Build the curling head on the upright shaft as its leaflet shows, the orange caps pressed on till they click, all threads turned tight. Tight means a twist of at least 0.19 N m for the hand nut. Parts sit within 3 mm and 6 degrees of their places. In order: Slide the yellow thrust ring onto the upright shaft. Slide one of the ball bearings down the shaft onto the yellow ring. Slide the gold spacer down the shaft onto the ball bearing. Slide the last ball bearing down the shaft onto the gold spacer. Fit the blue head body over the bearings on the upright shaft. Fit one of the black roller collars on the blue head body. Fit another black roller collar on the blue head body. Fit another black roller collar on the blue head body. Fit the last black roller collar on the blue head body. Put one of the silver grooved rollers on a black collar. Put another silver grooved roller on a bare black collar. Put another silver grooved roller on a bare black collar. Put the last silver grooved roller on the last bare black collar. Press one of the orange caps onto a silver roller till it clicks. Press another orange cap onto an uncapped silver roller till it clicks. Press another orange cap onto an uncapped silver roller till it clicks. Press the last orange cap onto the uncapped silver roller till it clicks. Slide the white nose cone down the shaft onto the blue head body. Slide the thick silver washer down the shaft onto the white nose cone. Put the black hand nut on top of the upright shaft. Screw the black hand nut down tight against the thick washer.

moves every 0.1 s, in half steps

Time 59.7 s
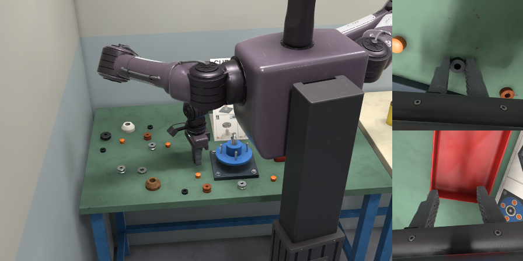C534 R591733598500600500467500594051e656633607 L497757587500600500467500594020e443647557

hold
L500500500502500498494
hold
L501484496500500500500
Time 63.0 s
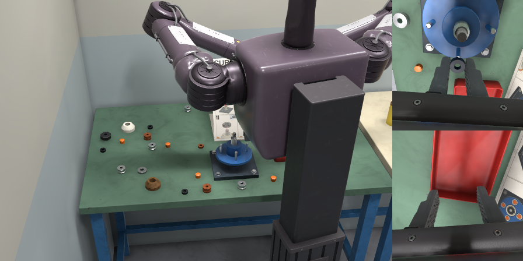C534 R591733598500600500467500594051e656633607 L539730582500600500493500600020e475626581

L496530497
L498530498
L498534498e505518507
L498538498e509520508
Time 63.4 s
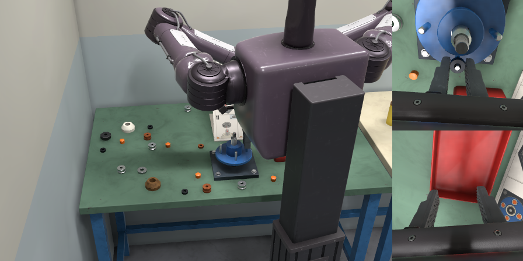C534 R591733598500600500467500594051e656632607 L539738582500600500493500600020e476631583

L498534498e509520506
L498520498
hold
hold
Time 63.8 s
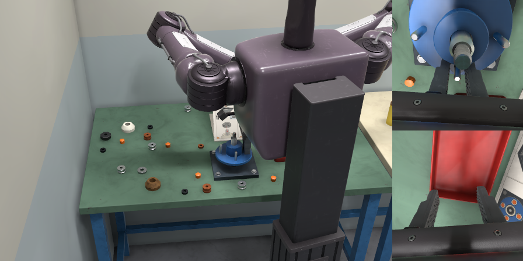C534 R591733598500600500467500594051e657633607 L539743582500600500493500600020e477634584

hold
L498500498500500500510
hold
hold
hold
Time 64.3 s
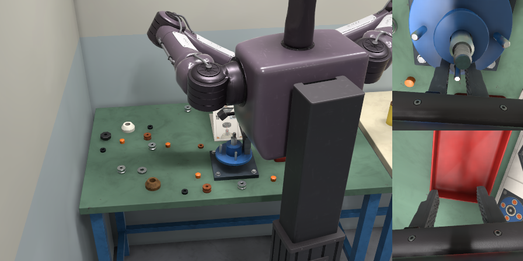C534 R591733598500600500467500594051e656633607 L539743582500600500493500600028e477634584

hold
hold
L500494498
L501468496
L499440496
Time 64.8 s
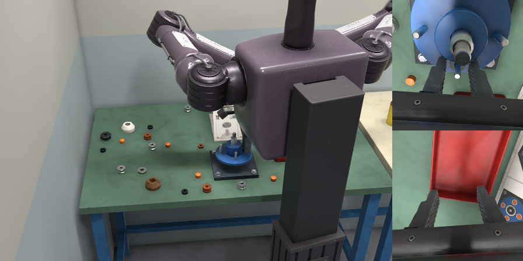C534 R591733598500600500467500594051e656633607 L539740582500600500493500600030e476632583

L498418498
L496406499
L489414504e476446474
L478438513500500500507e470456471
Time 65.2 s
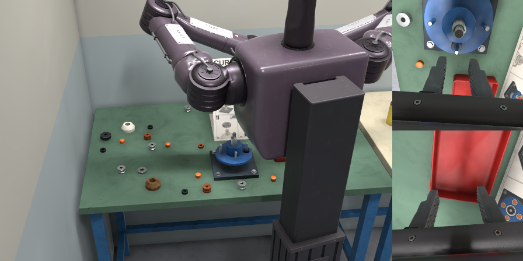C534 R591733598500600500467500594051e656633607 L538721583500600500493500600030e472621578

L457472526
L439500539
L425520549
L418530554
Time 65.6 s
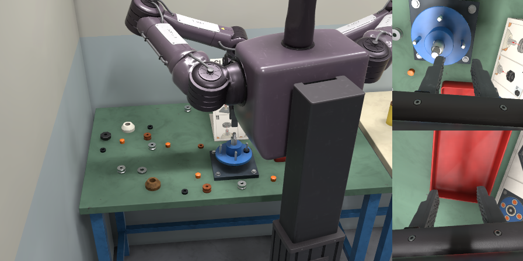C534 R591733598500600500467500594051e656633607 L526720591500600500493500600037e462619571

L416532553
L416532553e467510477
L418534554
L418532554
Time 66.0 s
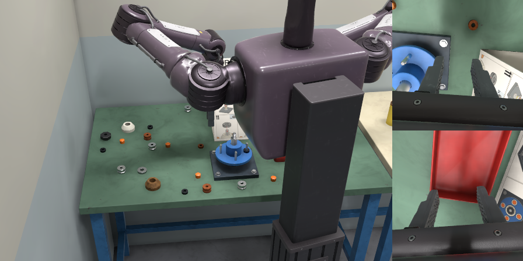C534 R591733598500600500467500594051e656633607 L507727604500600500493500600037e454623566

L419532552
L418532554
L418534554
L418532556e497530506
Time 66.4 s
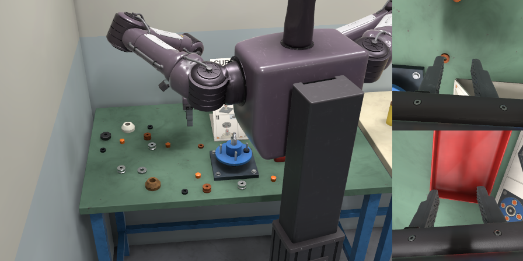C534 R591733598500600500467500594051e656633607 L489735617500600500493500600037e451627565

L418532554e499536508
L418532554e504540513
L418532554e513544520
L420532554e520542526
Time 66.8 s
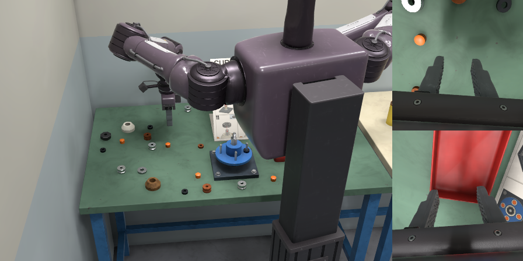C534 R590733598500600500467500594051e656633607 L472742628500600500493500600037e452636567

L423530552e526550528
L427528549
L443522537
L461514526
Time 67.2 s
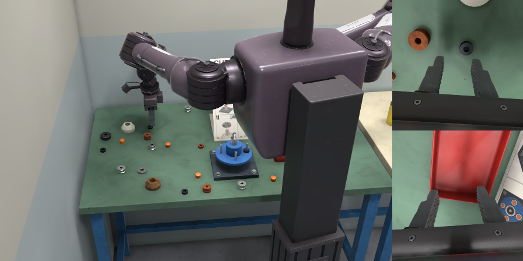C534 R590733598500600500467500594051e656632607 L455749639500600499493501600037e458645573

L482506511
hold
hold
hold
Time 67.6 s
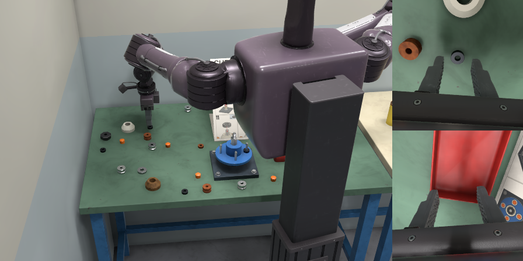C534 R591733598500600500467500594051e656632607 L452750642500600500493500600037e460647575

hold
hold
L503498496
hold
hold
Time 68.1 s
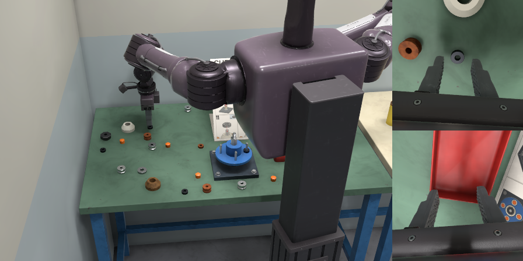C534 R590733598500600500467500594051e656632607 L452750642500600500493500600037e460647575

L503514496
L505528497
L505528497
L502520498500500500494
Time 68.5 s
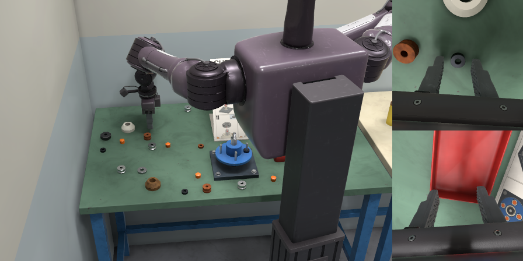C534 R591733598500600500467500594051e656632607 L453755642500600500493500600037e462650575

L501512496
L501504496
L499500496500500500494
L501500496500500500494
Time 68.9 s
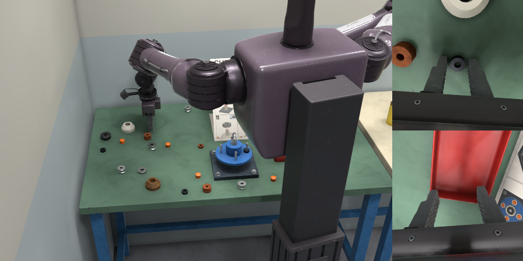C534 R591733598500600500467500594051e656632607 L452757642500600500493500600028e463652576

L501500496500500500494
L501498496500500500494
L501498496500500500494
L501498496502500500494
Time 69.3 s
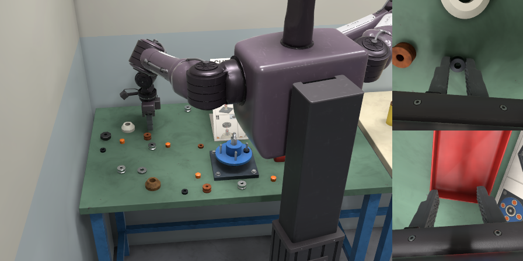C534 R591733598500600500467500594051e656632607 L452757642500600500493500600020e463652576

hold
L501496496500500500494
hold
hold
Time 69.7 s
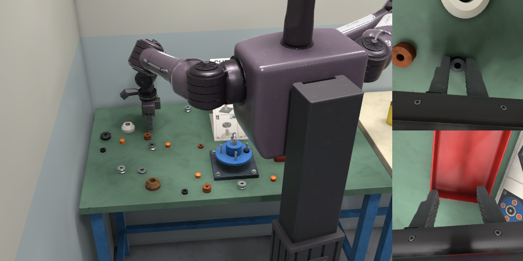C534 R590733598500600500467500594051e656632607 L453757642500600500493500600020e463651576

L505478493
L510460485500502500500
L527458470500510500500
L546466455500520500500
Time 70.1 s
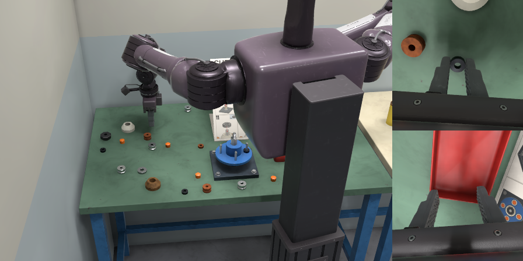C534 R590733598500600500467500594051e656633607 L456751639500600500496500600020e457646572

L556466444500528500500
L562464439498534498500
L567464438498536498500
L567466436500536500500
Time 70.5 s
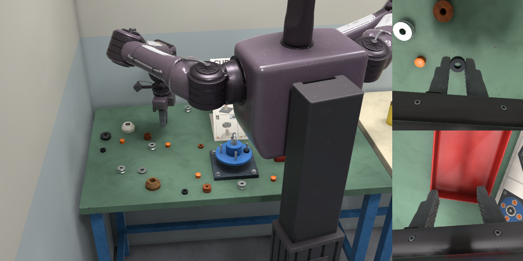C534 R590733598500600500467500594051e656633607 L469743627500600500521500598020e449638564

L565464435500536500500
L565464437498536500500
L565464437498536500500e496476489
L565466437498536500500e501474494
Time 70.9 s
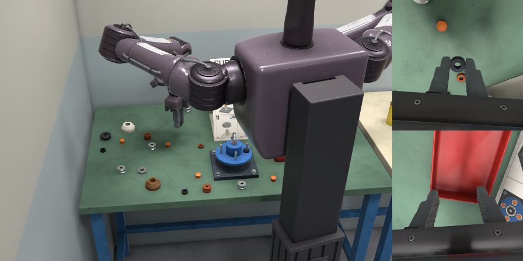C534 R590733598500600500467500594051e656633607 L482737615500600500544500590020e445632559

L565466437498536500500e499476494
L567464438500536498500e503478496
L567464438500536498500
L565464437498536500500
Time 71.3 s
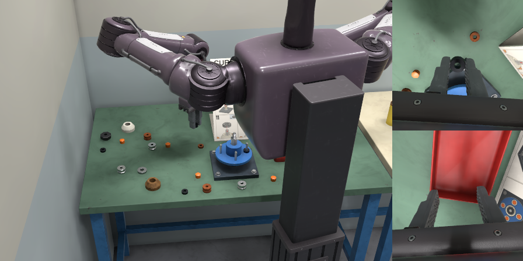C534 R591733598500600500467500594051e656633607 L498728599500600501570499571020e446627558

L565466437498536500500
L565466437500536500500
L565470437500536500500
L567476436498534500500e532476529
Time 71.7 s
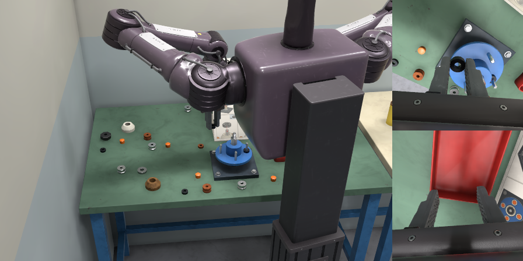C534 R591733598500600500467500594051e656633607 L513721586500600501587500549020e450623561

L569486434498534500500
L565494437500534500500
L553506448500524500500
L536518463500514498500
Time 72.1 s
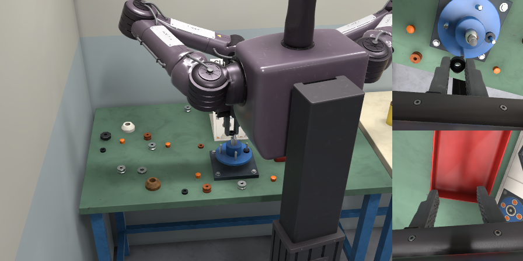C534 R591733598500600500467500594051e656633607 L527719573499600500596501527020e460620570

L520530479
L506534491
L501522496500500500500
hold
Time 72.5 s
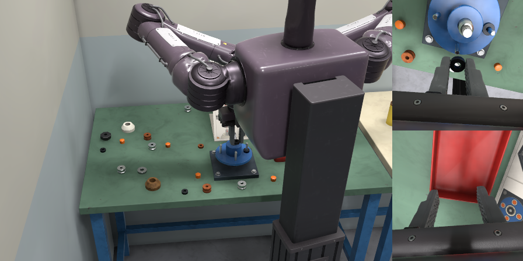C534 R591733598500600500467500594051e656633607 L529726570500600500597500525020e464625575

hold
L498498498
L498502498
L498520498
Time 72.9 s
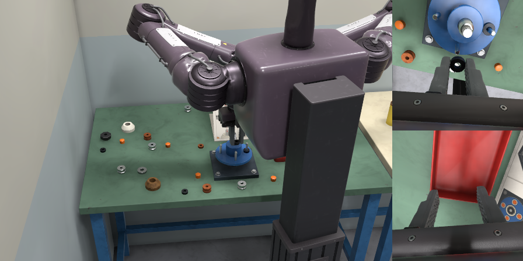C534 R591733598500600500467500594051e656633607 L529726570500600500597500525020e464625575

L498538500
L498538500
L498530498
L499530496e505516507
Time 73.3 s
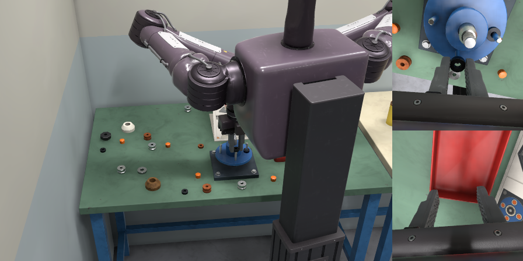C534 R591733598500600500467500594051e656633607 L529734570500600500597500525020e465630577

L499534496e507518507
L500536498
L500534500
L498522498
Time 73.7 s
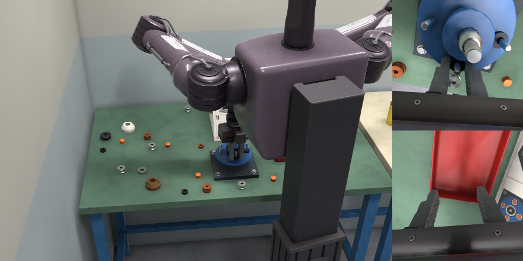C534 R591733598500600500467500594051e656633607 L529742570500600500597500525020e466635578

hold
hold
hold
L500498498500500500510
hold
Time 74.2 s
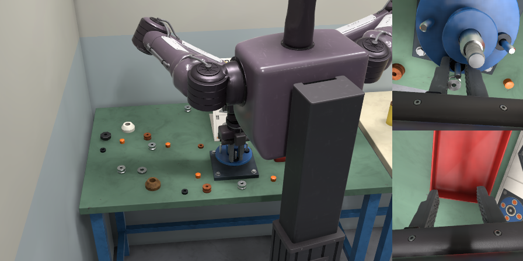C534 R591733598500600500467500594051e656633607 L529743570500600500597500525020e466636579

hold
hold
hold
hold
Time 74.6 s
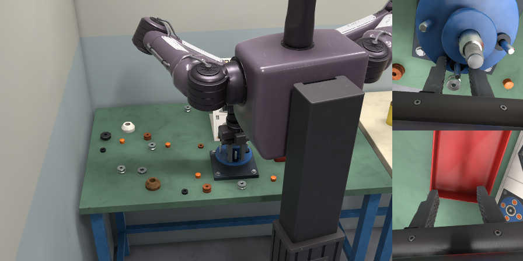C534 R591733598500600500467500594051e656633607 L529743570500600500597500525030e467636579

L498484498
L498458498
L498432498
L496416499
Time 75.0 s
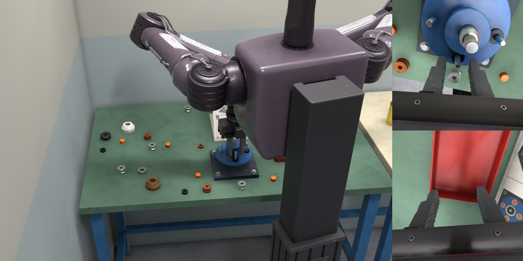C534 R591733598500600500467500594051e656633607 L529734570500600500597500525030e465630577

L483422503500498500507e471442465
L462442508502498500500
L439466515506496503500
L417488523508494503500
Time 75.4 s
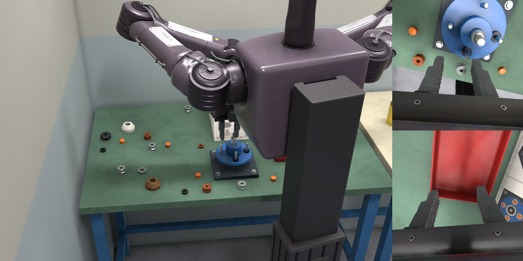C534 R591733598500600500467500594051e656633607 L523721572500600502597500526037e456620567

L404504527510492504500
L400514529509492506500
L403520527509492506500
L406524528509492506500e453524426
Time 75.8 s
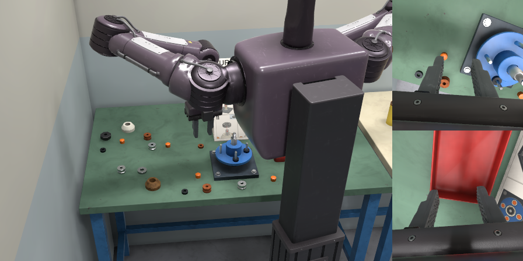C534 R590733598500600500467500594051e656633607 L500724579496600509595501532037e441624548

L406528528511492506500e461528427
L406528529511492506500e465542428
L406526528509492506500e469544426
L404526527510490504500e479544432
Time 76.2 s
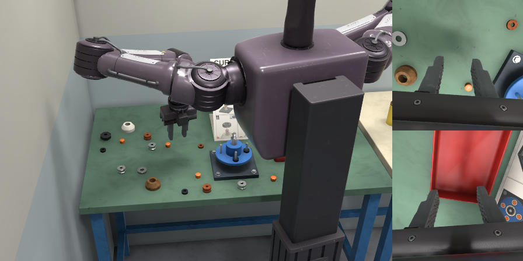C534 R590733598500600500467500594051e657633607 L478730586492598516592502538037e433633531

L404526527512490504500e485540441
L406526528511492506500e490534448
L406526528509492506500
L406526528509492506500
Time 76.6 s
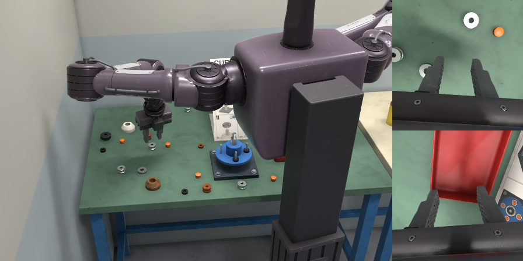C534 R590733598500600500467500594051e656633607 L457736593487597522590502545037e430640519

L408526530511492506500
L408526530512492504500
L406524528512492504500
L406524528511492506500
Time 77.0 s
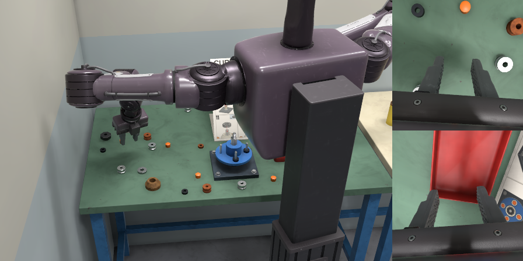C534 R590733598500600500467500594051e656633607 L435743599482594528587501550037e430642515

L408524528509492506500
L414522529510492504500
L427518525510494504500
L447514516508496503500
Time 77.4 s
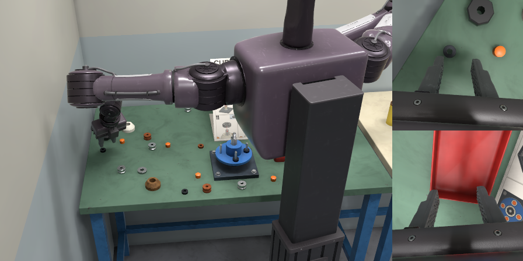C534 R590733598500600500467500594051e656633607 L415748605478592533583500555037e430644518

L472506510
L491500505502498500500
L502496500
hold
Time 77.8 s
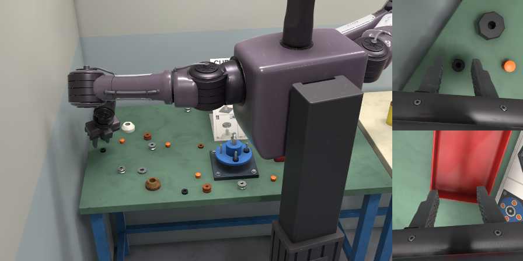C534 R590733598500600500467500594051e656633607 L411749607477591535583500556037e430645519

hold
hold
hold
L504498501
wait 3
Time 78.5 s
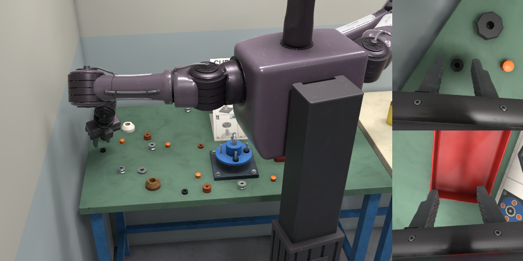C534 R590733598500600500467500594051e656633607 L411749607477591535583500556037e430645519

L502514498
L502528498
L502528498
L504520501502500502494
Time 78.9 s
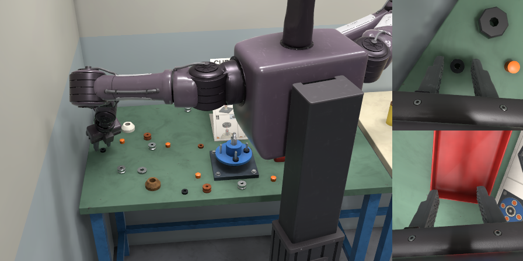C534 R590733598500600500467500594051e656633607 L411754607477591535583500556037e430646522

L502512498
L502504498500500500500
L503500496
L502498498500500500494
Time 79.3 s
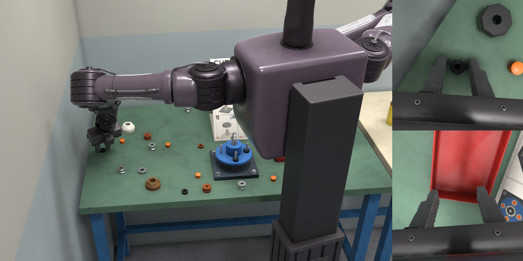C534 R590733598500600500467500594051e656633607 L412756607476591535583500556031e430647523

L502498498
L502498498500500500494
hold
L502496498500500500494
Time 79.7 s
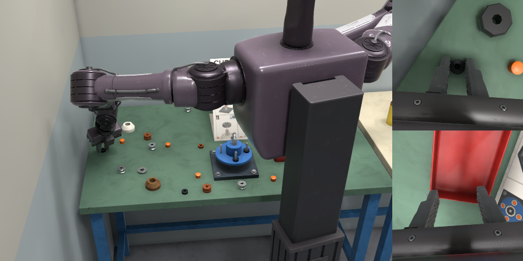C534 R590733598500600500467500594051e656633607 L412756607476591535583500556021e430647523

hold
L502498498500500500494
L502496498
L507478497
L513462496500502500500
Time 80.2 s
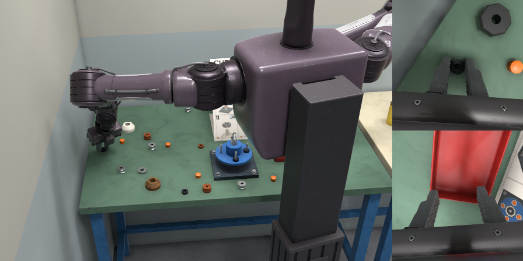C534 R590733598500600500467500594051e656633607 L412756607476591535583500556020e430646521

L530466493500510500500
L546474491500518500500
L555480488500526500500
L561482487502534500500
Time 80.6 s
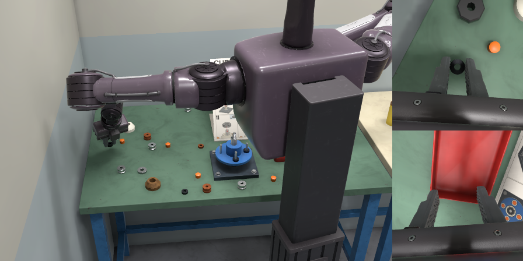C534 R590733598500600500467500594051e656633607 L421749605481591537589500545020e430645515

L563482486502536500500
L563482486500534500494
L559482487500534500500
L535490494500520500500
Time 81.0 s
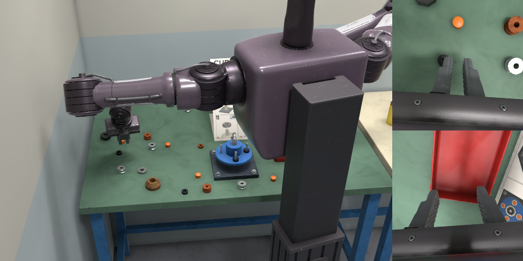C534 R590733598500600500467500594051e656633607 L434745602492590542598500519014e430645508

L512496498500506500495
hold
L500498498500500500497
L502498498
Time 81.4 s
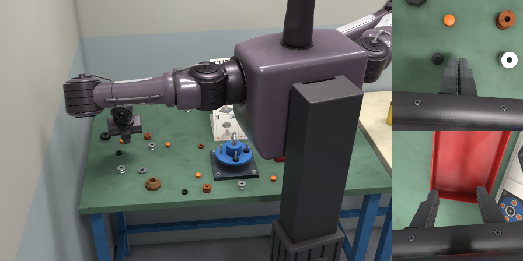C534 R590733598500600500467500594051e656633607 L435745602493591542599500517001e430645508

L500500498498500500536
L496504497490502498500
L490506498482504499500
L486508500476506498500
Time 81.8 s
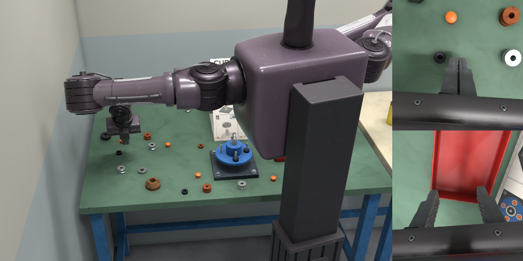C534 R590733598500600500467500594051e656633607 L434746602494593535599501515001e430644512

L484512499472506496500
L482512497472506496500
L482510497472506498500
L485508495472504498500
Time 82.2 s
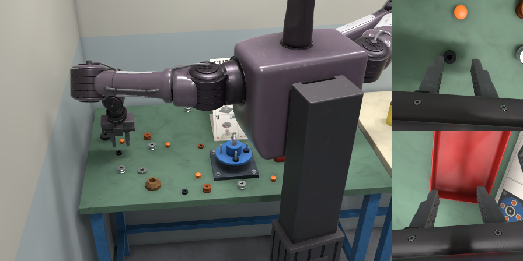C534 R590733598500600500467500594051e656633607 L430749602498599515600500510037e431643526

L486506496476504498500
L490504496482504499500
L494502499488502498500
hold
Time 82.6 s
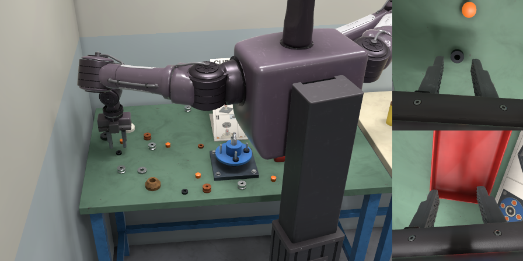C534 R590733598500600500467500594051e656633607 L427750602500600500600500508037e433644537

hold
hold
L502498498
L502504498
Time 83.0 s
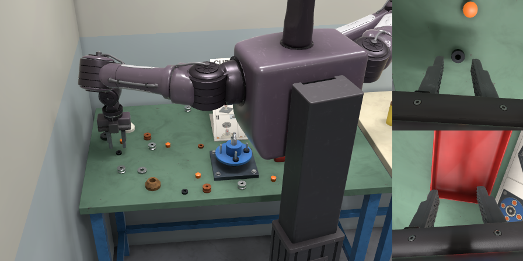C534 R590733598500600500467500594051e656633607 L427750602500600500600500508037e433644537

L502518498
L503528496
L503526496
L502518498500500502494
